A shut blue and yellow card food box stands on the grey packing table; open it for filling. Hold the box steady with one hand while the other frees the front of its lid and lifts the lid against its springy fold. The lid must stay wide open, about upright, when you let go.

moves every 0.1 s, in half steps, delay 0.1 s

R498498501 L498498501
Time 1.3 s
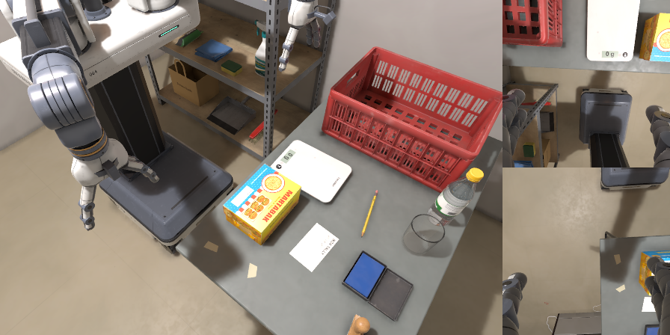C551 R433631340500600500564500577126t500425646i512574647m488574647e421574362 L531622450500600501437501422126t500575645i512426647m488426647e510567463

Rt500498499i500503499m500503499
Rt500490494i500510495m500510495
R499496503t500481487i500520488m500520488
Rt500476482i500524484m500524484
Rt500481485i500520486m500520486
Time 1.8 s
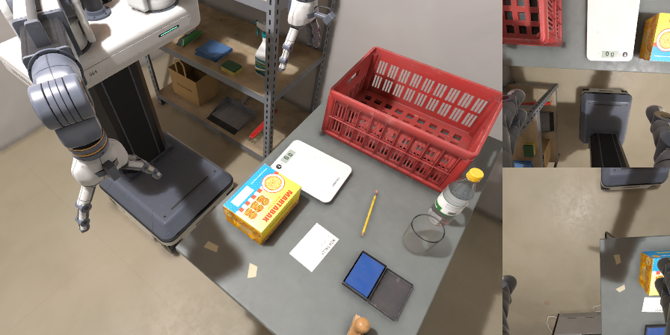C551 R433631340500600500564500577126t500408635i512590637m488590637e421574362 L531622450500600501437501422126t500575645i512426647m488426647e510567463

Rt500490491
Rt500496496
hold
Rt500501500i500499500m500499500 Lt500499500i500501500m500501500
R500502509507506500500t500505504i500495503m500495503 L501498497500508496500t500491500i500509500m500509500
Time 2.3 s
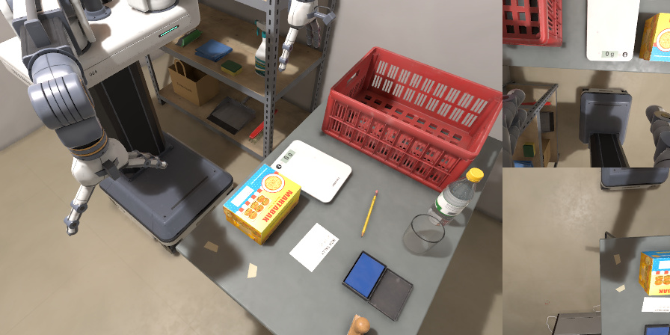C551 R433631340500600500564500577126t500398626i512602629m488602629e421574362 L531622450500600501437501422126t500575645i512426647m488426647e510567463

R505512520516518500500i500494504m500494504 L500498488498522488500t500488500i500512500m500512500
R509516527522526501500t500505504i500494503m500494503 L500500479497532483500t500489500i500511500m500511500
R511516528524528502500t500504504 L501500477499534482500t500492500i500511500m500511500
R514514529526526501500i500497502m500497502 L500498475499534482500t500493500i500511500m500511500
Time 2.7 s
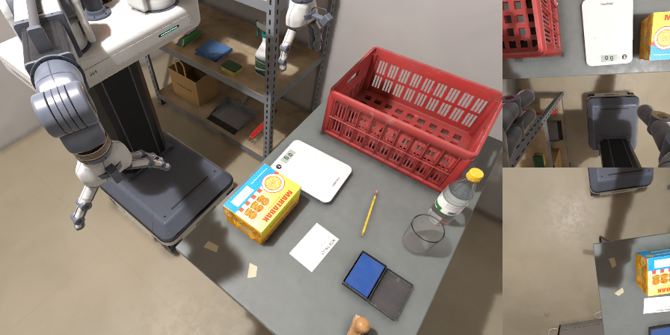C551 R434634344500599512574492567126t500403630i512595633m488595633e423577358 L531623447508600499425506434107t500563646i512439647m488439647e505567462

R516510528525526500500t500500501 L499496473496534481500t500494500i500511500m500511500
R519508529525528500500t500501501i500497502m500497502 L496496472496534481500t500494500i500504500m500504500
R520506528526528501500i500500499m500500499 L494496469497534483500t500494500i500504500m500504500
R525506523525528500500t500504502i500498501m500498501 L493494467497534483500t500502500
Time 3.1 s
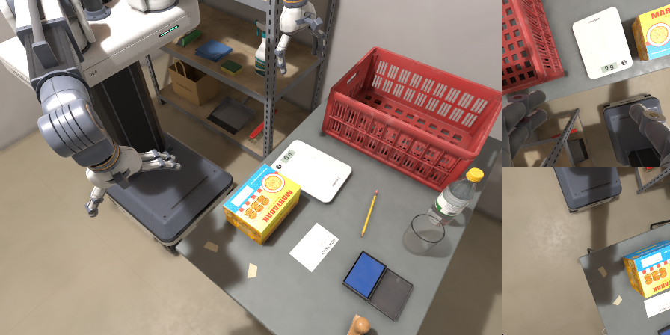C551 R438637350504595529585481549126t500405632i512592635m488592635e424581354 L531623441520598494413515454089t500555646i512449647m488449647e499568460

R532506516521528497500t500501501i500501499m500501499 L492492466496534481500t500494501i500510500m500510500
R537506513521530497500 L489492465496534481500t500497500i500501500m500501500
R540504509520530495500 L486492464499534482500t500493500i500503500m500503500
R539502508520530495500 L484492463499534482500t500499499i500496500m500496500
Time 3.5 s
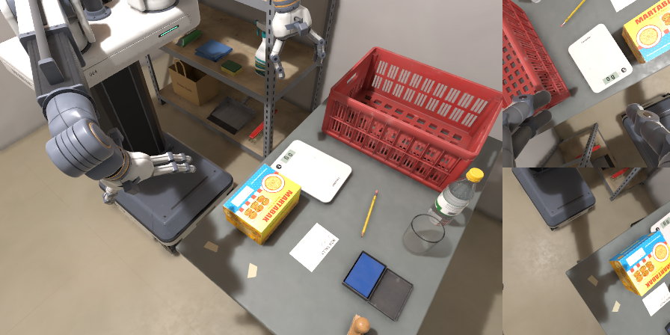C551 R446638354513589543593474526126t500406633i512592634m488592634e426586349 L530622433530594486406526477080t500551646i512454647m488454647e492569457

R539500508521530497500 L483490462497534483500
R540496509524530498500 L480490461496536481500
R539494508524528498500 L477488460496534481500
R537492509524528498500 L473488460497534483500
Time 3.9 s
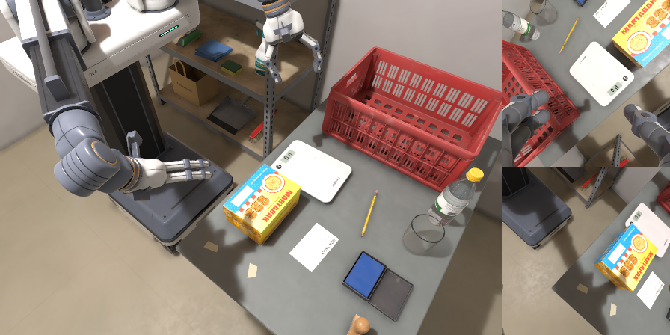C551 R455638355525581553595470501126t500406633i512592634m488592634e428590345 L526620424537590476408538500082t500550646i512451647m488451647e485570456

R534490508525526500500 L472488459497534483500
R534488508527526499500 L467488459497534483500
R533486506528524500500 L466488460497534483500
R532484507528522500500 L463488459496534481500
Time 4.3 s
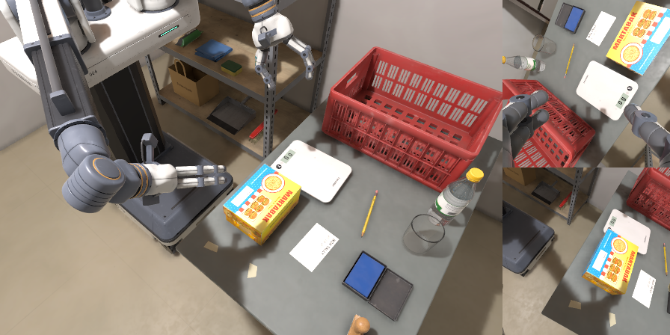C551 R463636357536570561593472477126t500406633i512592634m488592634e430594341 L520618415541585465416549522082t500550646i512451647m488451647e478571454

R531482505531522501500 L461488460496534481500
R532482503531522501500 L457488460497534483500
R535482496529522502500 L453488462497536483500
R538484490526524501500 L451488463497536483500
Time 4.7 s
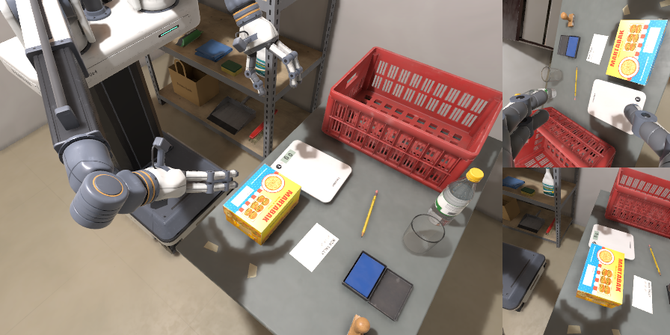C551 R469633357545558568589479459126t500406633i512592634m488592634e431597338 L513616407541579455429559538082t500550646i512451647m488451647e472572454

R541486483526526501500 L450488464497534483500
R541488479525528500500 L446488466497534483500
R541488474525528500500 L444488467497534483500
R530490480518522499500 L457492476498526488500
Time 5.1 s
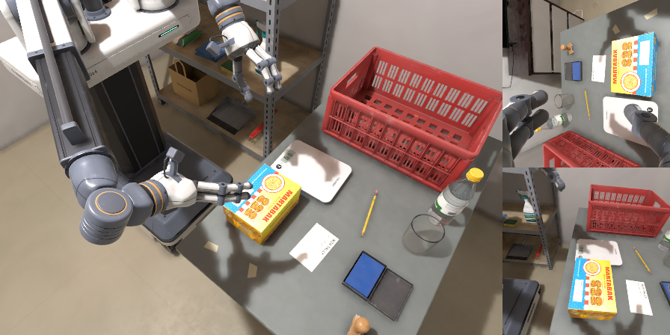C551 R479630353558544568578491439126t500406633i512592634m488592634e432602333 L501614397537573442451568555082t500550646i512451647m488451647e463574453

R514494492509510500500
R503496501 L496496500
hold
hold
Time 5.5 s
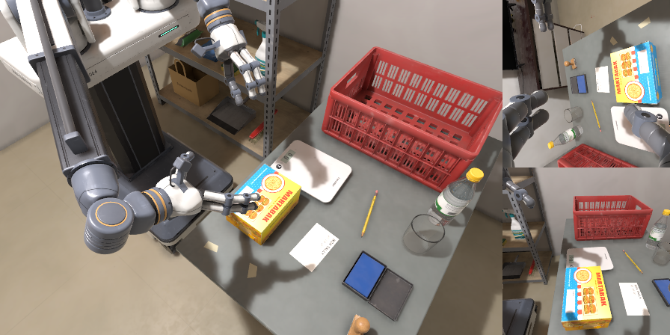C551 R483629351563540567574495433126t500406633i512592634m488592634e433603332 L497613395535571439459570558082t500550646i512451647m488451647e462574453

L499498503
hold
R498494504 L499496505
R499494505
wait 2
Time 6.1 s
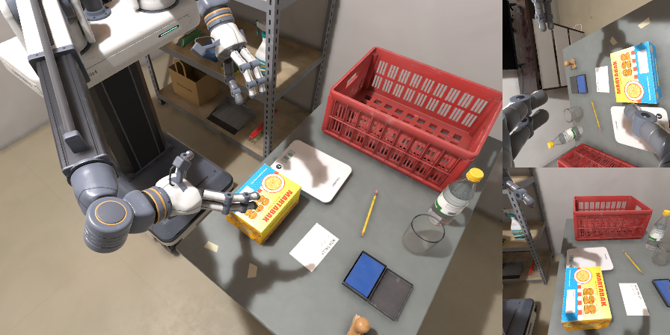C551 R482629351563540567574495433126t500406633i512592634m488592634e433603333 L496613395535571439459570558082t500550646i512451647m488451647e462574454

hold
R498498501
R498502501 L498502501
R498512501e498514501 L498512501e500516500
R499522503e499526503 L499522503e500526500
R499532503e499534503 L499532503e501536502
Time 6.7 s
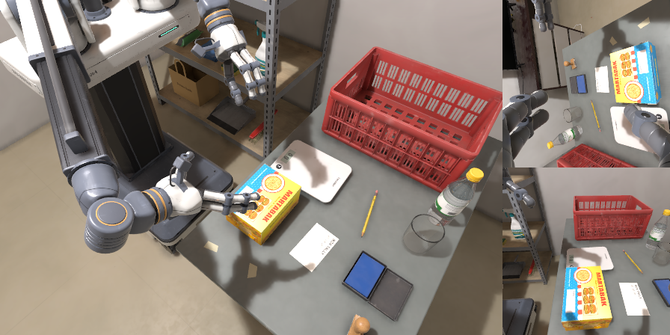C551 R482631351563540567574495433126t500406633i512592634m488592634e433606333 L496615395535571439459570558082t500550646i512451647m488451647e462577454

R499538503e499540503 L499538503e500542500
R499548503e498548501 L499548503e500550500
R498546501e498546501 L498546501e500548500
R498540501e498542501 L498540501e500542500
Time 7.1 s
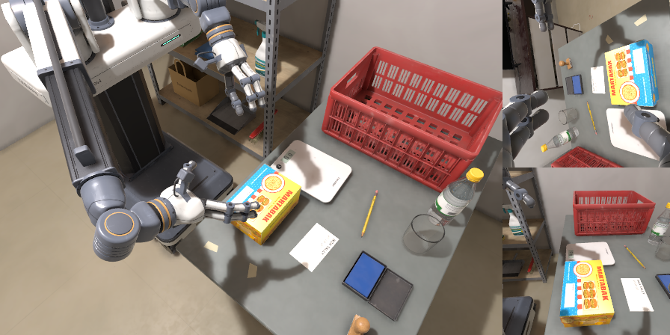C551 R482641351563540567574495433126t500406633i512592634m488592634e433616333 L496624395535571439459570558082t500550646i512451647m488451647e462587454

R498534501e498536501 L499534503e500538500
R499532503e499534503 L499532503e500536500
R499528503e499532503 L499528503e500534500
R499536503e499540503 L499536503e500540500
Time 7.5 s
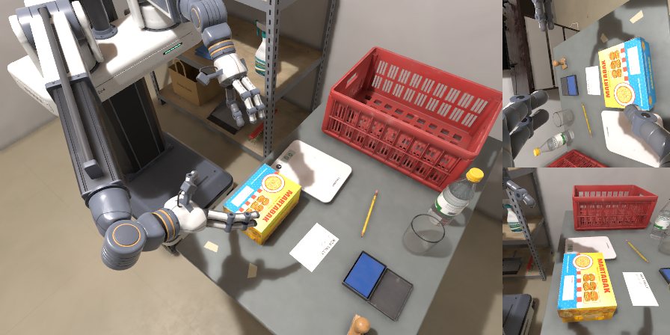C551 R482649351563540567574495433126t500406633i512592634m488592634e433623333 L496632395535571439459570558082t500550646i512451647m488451647e462594454

R499538503e498542501 L499540503e500542500
R501538502e500540500 L498538501e500540500
R501532502e500534500 L498532501e500536500
R498532501e498536501 L499532503e500536500
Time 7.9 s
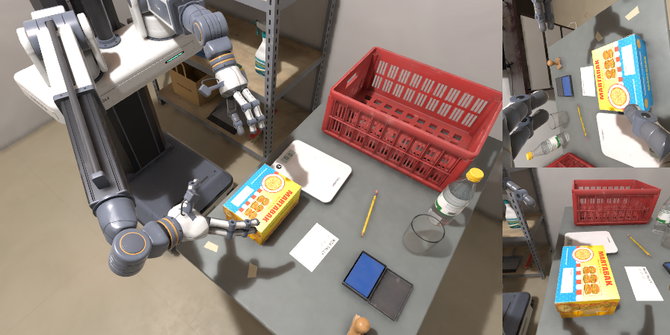C551 R482656351563540567574495433126t500406633i512592634m488592634e433630333 L496640395535571439459570558082t500550646i512451647m488451647e462601454

R498534501e498536501 L499534503e500538500
R498532501e498536501 L499532503e500536500
R499536503e499538503 L500536500e500540500
R499540503e499542503 L500540500e500544500
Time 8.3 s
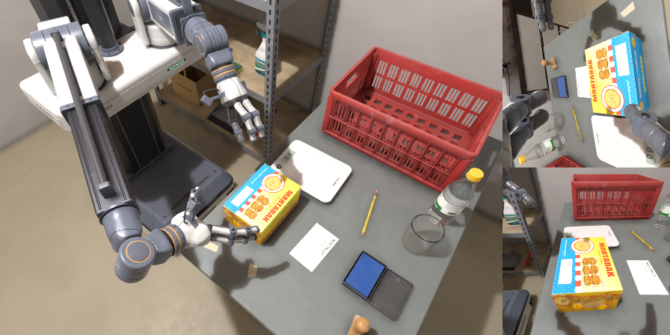C551 R482665351563540567574495433126t500406633i512592634m488592634e433640333 L496648395535571439459570558082t500550646i512451647m488451647e462610454

R499544503e498546501 L499544503e500548500
R498542501e498544501 L499542503e499546503
R498542501e498546501 L499542503e500546500
R500542500e498544501 L498542501e500546500
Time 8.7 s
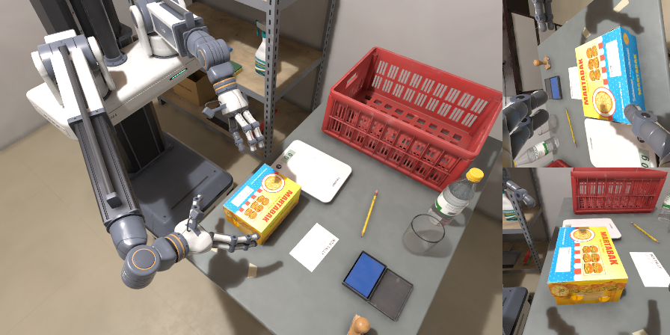C551 R482673351563540567574495433126t500406633i512592634m488592634e433647333 L496657395535571439459570558082t500550646i512451647m488451647e462618454

R501540502e499542503 L499540503e498544501
R499540503e499542503 L499540503e501544502
R499542503e499544503 L499542503e500546500
R498538501e498540501 L498538501e500542500
